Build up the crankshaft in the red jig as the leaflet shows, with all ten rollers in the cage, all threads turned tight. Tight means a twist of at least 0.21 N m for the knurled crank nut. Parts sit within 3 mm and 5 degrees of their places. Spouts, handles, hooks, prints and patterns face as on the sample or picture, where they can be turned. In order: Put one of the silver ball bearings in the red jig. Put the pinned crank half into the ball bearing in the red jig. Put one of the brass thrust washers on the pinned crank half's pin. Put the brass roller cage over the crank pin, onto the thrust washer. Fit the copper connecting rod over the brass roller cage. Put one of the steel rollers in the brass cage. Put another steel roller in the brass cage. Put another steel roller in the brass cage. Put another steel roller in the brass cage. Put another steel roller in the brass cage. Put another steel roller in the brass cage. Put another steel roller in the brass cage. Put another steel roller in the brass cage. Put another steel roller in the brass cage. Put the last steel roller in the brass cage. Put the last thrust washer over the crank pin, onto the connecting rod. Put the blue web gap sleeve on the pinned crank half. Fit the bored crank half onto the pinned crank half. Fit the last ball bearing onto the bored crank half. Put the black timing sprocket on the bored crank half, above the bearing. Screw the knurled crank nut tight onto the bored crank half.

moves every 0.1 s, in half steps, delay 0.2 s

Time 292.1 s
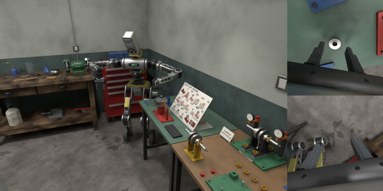C522 R379684737500600500403500523070e344632801 L525706690500600500479500402050e585641730

L500506500
L502516500
L502526502
L500530502
L500526500
L500518500
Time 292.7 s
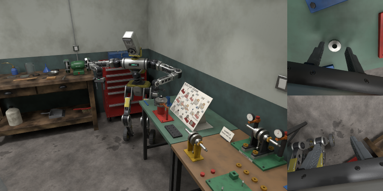C522 R379684737500600500403500523070e344632801 L525710690500600500479500402050e584642730

L500510500
hold
hold
L500500500500500500465
hold
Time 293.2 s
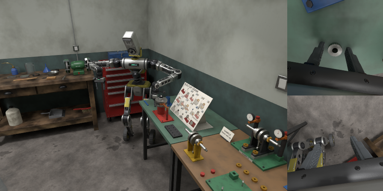C522 R379684737500600500403500523070e344632801 L525713690500600500479500402050e584643730

hold
hold
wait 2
L500488500
L500474500
L500452500
